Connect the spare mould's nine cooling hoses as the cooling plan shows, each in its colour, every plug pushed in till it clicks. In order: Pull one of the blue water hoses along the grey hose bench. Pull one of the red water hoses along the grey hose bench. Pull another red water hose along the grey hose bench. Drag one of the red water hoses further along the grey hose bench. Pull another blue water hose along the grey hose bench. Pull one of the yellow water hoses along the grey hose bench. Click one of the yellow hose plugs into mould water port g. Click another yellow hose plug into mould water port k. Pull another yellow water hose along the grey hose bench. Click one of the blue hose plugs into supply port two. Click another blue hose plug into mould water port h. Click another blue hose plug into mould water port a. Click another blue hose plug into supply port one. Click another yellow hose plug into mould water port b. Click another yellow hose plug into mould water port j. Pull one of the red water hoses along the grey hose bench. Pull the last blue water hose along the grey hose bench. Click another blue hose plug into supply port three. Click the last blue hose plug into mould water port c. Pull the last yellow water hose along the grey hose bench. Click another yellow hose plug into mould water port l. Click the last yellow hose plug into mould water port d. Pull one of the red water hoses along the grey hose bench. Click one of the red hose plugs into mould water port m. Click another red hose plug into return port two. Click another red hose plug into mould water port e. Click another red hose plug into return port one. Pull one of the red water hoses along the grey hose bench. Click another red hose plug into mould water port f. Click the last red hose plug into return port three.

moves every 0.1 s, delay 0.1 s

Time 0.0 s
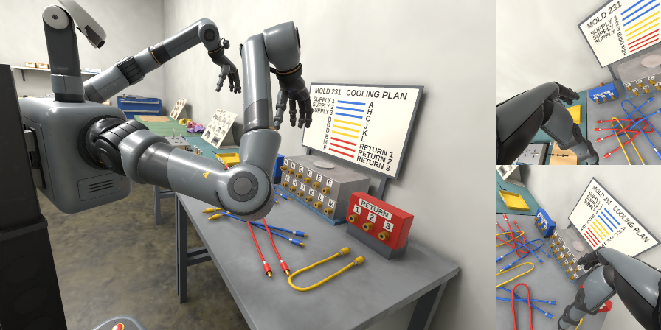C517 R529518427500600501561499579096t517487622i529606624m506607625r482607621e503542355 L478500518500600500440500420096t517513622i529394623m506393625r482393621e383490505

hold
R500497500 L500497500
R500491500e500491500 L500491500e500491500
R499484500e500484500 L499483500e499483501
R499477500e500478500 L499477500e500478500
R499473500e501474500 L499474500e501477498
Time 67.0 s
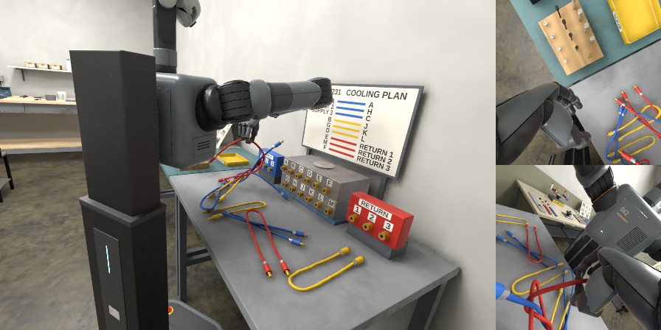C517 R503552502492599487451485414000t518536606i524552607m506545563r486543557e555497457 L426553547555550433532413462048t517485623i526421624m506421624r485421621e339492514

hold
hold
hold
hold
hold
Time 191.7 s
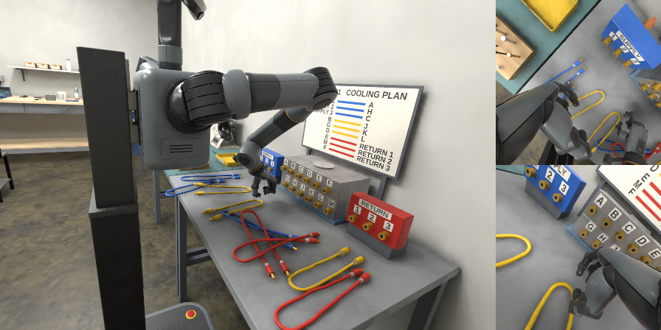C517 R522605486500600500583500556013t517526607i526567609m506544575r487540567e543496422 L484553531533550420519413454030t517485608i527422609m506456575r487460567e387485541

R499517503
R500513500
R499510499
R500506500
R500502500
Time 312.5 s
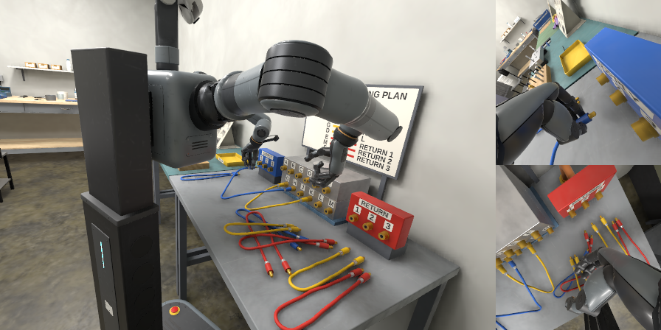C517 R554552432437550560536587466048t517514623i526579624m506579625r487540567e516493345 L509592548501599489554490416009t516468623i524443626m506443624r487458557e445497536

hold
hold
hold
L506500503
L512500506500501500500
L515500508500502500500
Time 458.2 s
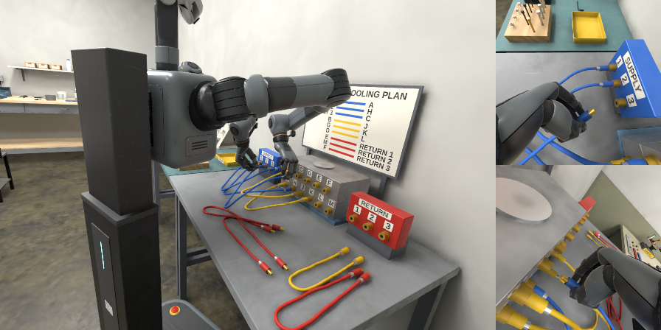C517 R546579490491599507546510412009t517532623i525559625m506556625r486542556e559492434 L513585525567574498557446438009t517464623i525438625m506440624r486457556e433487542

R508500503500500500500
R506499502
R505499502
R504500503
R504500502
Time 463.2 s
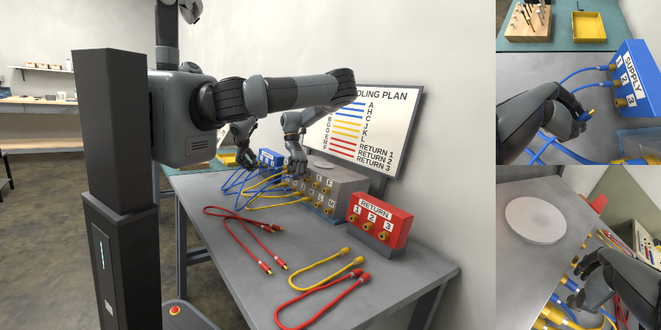C517 R552575493487598517546521414040t517518624i526575625m506575625r487540566e560490428 L513585525567574498557446438009t517464623i525438625m506440624r486457556e433487542

R471485489494500494500
R472489490495500495500
R479494492496500496500
R489498496
hold
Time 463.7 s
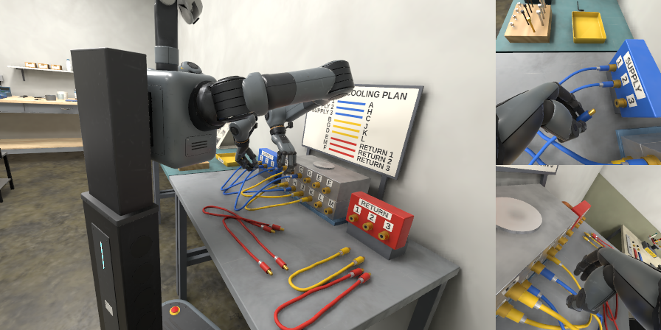C517 R540571488496599510547511412040t517518624i526575625m506575625r487540566e558487431 L513585525567574498557446438009t517464623i525438625m506440624r486457556e433487542

hold
hold
R500493498t500498500i500502500m500502500 L500493500
R500485493501500501500t500496500i500504500m500504500 L500486501501501501500
R503479481505498503500 L499480502504504504500
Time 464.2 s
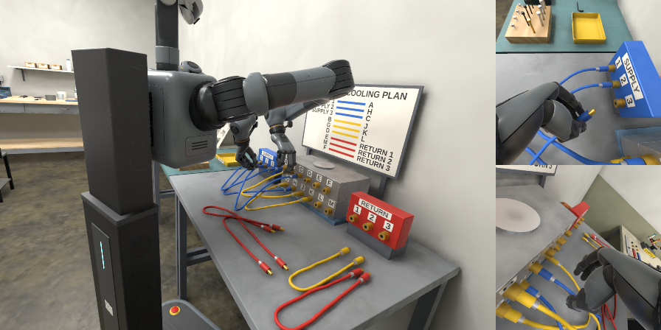C517 R541568487495599510547512413043t517517624i526577625m506577625r487540566e559486429 L513582525567574498557447438009t517464623i525438625m506440624r486457556e432485542

R506478469509496505500 L498478504508508507500
R508482461513495507500 L498483504510510510500
R508488457514495508500 L498491504509509511500
R508493458514495509500 L500497506508508511500
R508495462515494510500 L500501507507508511500
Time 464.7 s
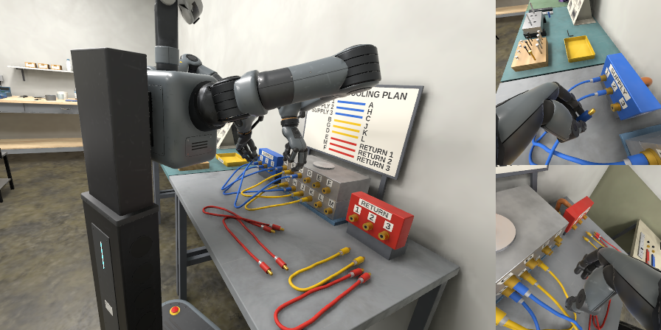C517 R545559467479593532551538423048t517515624i526579625m506579625r487540566e556483389 L512575528552586500554467422009t517464623i525438625m506440624r486457556e434480539

R507495464515494510500 L500504507505507511500
R507495464514495509500 L502506506504506512500
R507496465514495510500 L503508506503505513500
R507496466514494511500e451510456 L504511506501504513500
R508496467514494511500 L506514507499504515500
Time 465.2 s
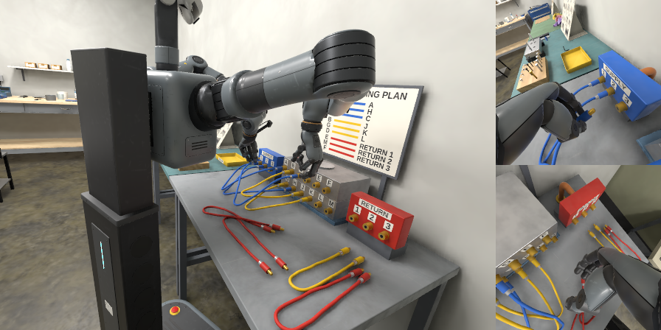C517 R549556449458575551548566443048t517515624i526579625m506579625r487540566e532487355 L512579531530595500551484415009t517464623i525438625m506440624r486457556e442482536

R508495469514494511500 L508517507497503516500
R507495470513494511500 L509519507495502515500
R506494472512495510500 L509520506494502514500
R504495479508496508500 L507517505496501510500
R502497486505497505500 L505512503497501506500i498520492m500516492
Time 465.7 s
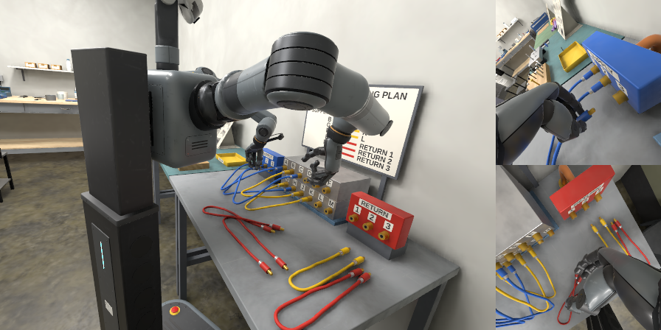C517 R553552434439552560537585463048t517515624i526579625m506579625r487540566e517491345 L515589534503599490551490415009t517464623i525438625m506440624r486457556e452494532

R501498494 L502506502
L500501501500500500500
hold
L500500500
hold
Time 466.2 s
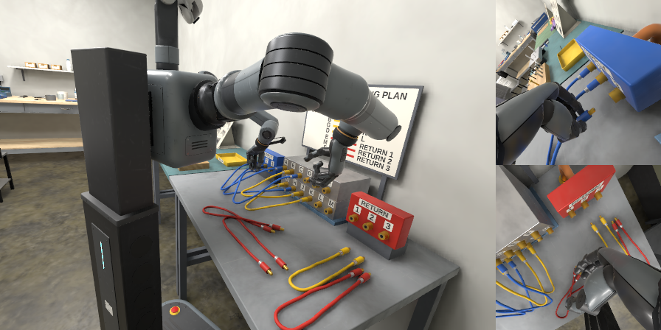C517 R553552432438550560536587465048t517515624i526579625m506579625r487540566e516491345 L516591535501599488551490415009t517465623i525438625m506441624r486457556e453496531

hold
L506501504500502500500
L511502507500503500500
R500500500 L513502508500503500500
L514502508
L510501506
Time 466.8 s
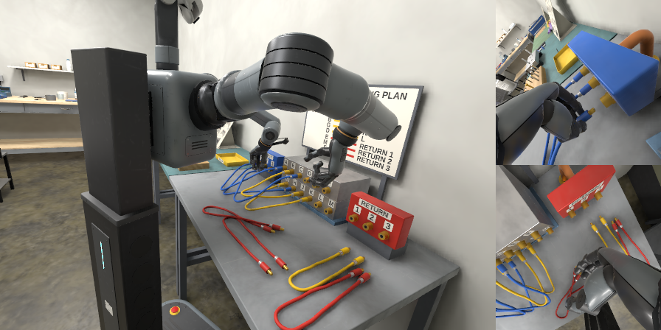C517 R553552432438550560536587465048t517515624i526579625m506579625r487540566e516491345 L521592538500599488548490413009t517465623i525438625m506441624r486457556e455499529

L506500504500501500500
L505500503
L505500503
L505499503
L504499502
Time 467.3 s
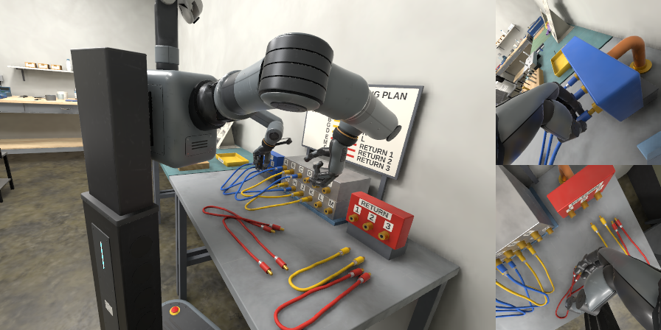C517 R553552432438550560536587465048t517515624i526579625m506579625r487540566e516491345 L524592540500599488548490413009t518465623i525438625m506441624r486457556e457501527

L502500502
L502500502
hold
hold
L496500499
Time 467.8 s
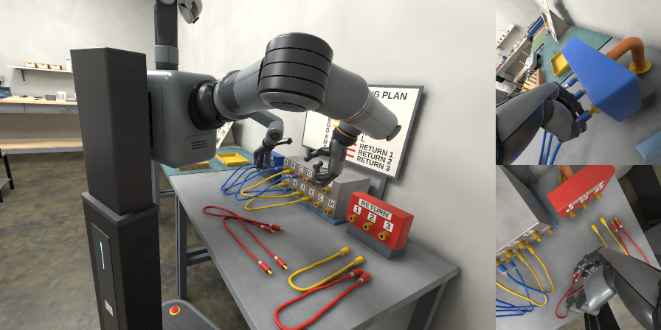C517 R553552432438550560536587465048t517515624i526579625m506579625r487540566e516491345 L524592540500599488548490413009t517465623i525438625m506441624r486457556e457501527

L490500496
L484500493
L480499492
L481499492
L486500493
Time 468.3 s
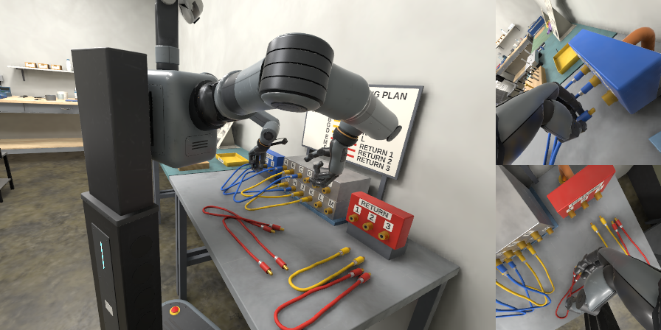C517 R553552432438550560536587465048t517515624i526579625m506579625r487540566e516491345 L516592536501599489548490413009t518465623i525438625m506441624r486457556e453497531

L493500496
L498500499
hold
hold
L506499503
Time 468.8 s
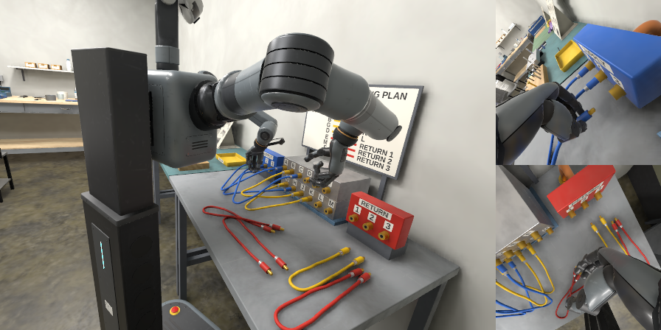C517 R554552432438550560536587465048t517515624i526579625m506579625r487540566e516491345 L514592535500599488548490413009t518465623i525438625m506441624r486457556e452496532

L513498506500501500500
L517498508
L517499508500501499500
L513499506
L508499504
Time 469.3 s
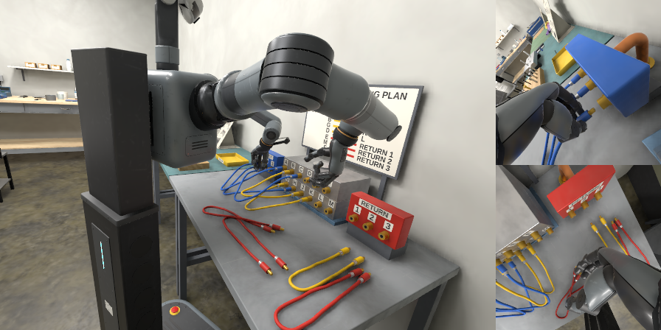C517 R554552432438550560536587465048t517515624i526579625m506579625r487540566e516491345 L522591538501599488547489412009t518465623i525438625m506441624r486457556e455499529

L505500503
L505500503
L505500503
L504500503
hold
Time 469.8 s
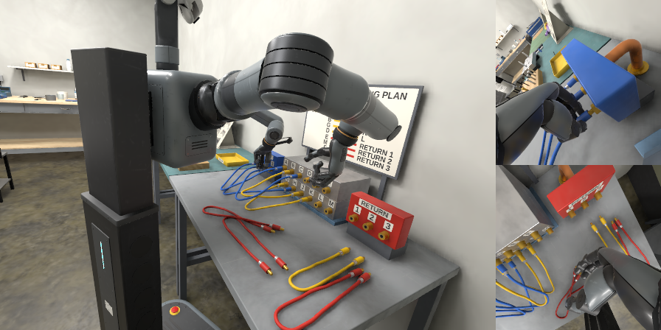C517 R554552432438550560536587465048t517515624i526579625m506579625r487540566e516491345 L525591540501599488547489412009t518465623i525438625m506441624r486457556e457501527

hold
L502500502500501500500
L503500502
L505500503499501500500
L506500503499501499500
L507499503498501498500
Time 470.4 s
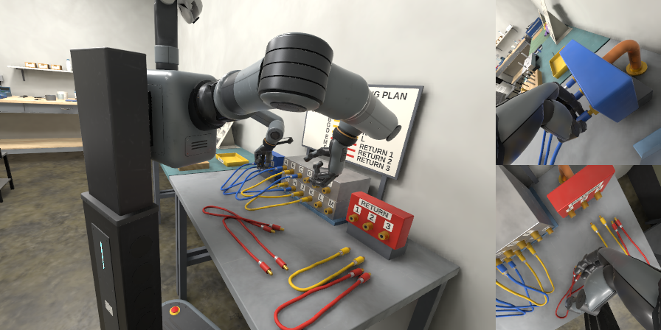C517 R553552432438550560536587465048t517515624i526579625m506579625r487540566e516491345 L526591540500599487546488412009t517465623i525438625m506441624r486457556e457502527

L508499504
L509499504498500498500
L509499502498500498500
R502501500 L510499502498501498500
L510500502498501498500
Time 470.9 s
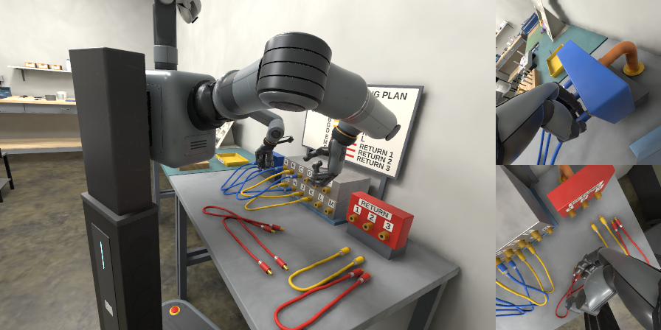C517 R553551432438550560537586466048t517515624i526579625m506579625r487540566e516491345 L527591541502599484546485413008t517465623i525438625m506441624r486457556e457503527

L508500503498501498500
L507500503498501498500
L506500504498501498500
L506500505498501497500
L506500505498500497500
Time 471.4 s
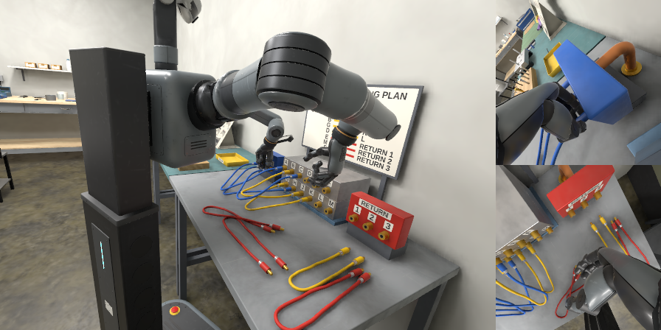C517 R553552432438550560536586465048t517515624i526579625m506579625r487540566e516491345 L527591541504598480545480413008t516465623i525438625m506441624r486457556e456503528

L507500505498500498500
R503501502 L507500505498500498500
L507500503498500498500
L505500502
L502500501
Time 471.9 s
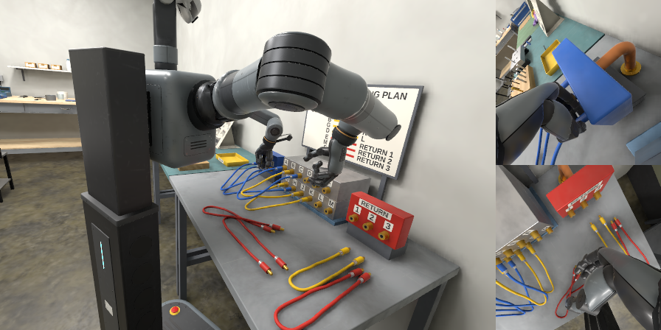C517 R553551432438550560536586465048t517515624i526579625m506579625r487540566e516491345 L527591542506597476546476414008t516465623i525439625m506441624r486457556e455503530

L500500500
L498500499500501499500
hold
hold
hold
